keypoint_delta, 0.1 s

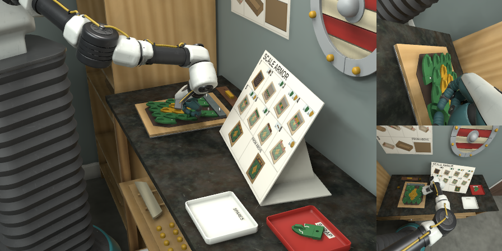R -16 687 1469, 24 91 34, -71 -7 70, 0, tips 17 37 106, 19 55 108, 7 44 66, -10 42 59, -22 41 54. Base. Camera 748, -2 44 90, 100 4 0

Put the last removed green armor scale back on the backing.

R508494564500506477507506483t501505497i501495497m500501498r500501498l500501498 B500500500
